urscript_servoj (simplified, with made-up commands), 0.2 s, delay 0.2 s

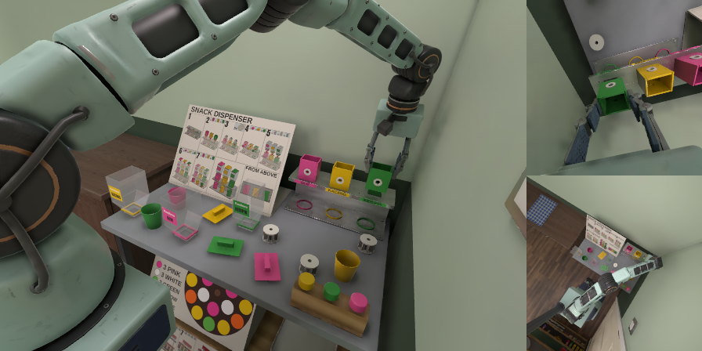R joints 13 59 -29 57 37 59 136, 688 -290 204, 26 0 -97, -1 100 0, 55. Torso joints 389. Base. Camera -32 -270 506, 80 37 -48, 45 -89 5
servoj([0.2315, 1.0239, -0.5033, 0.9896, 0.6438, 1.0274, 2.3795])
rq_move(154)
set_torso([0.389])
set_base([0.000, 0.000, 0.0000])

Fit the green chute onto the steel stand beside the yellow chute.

servoj([0.2319, 1.0331, -0.4982, 0.9999, 0.6487, 1.0082, 2.3722])
rq_move(171)
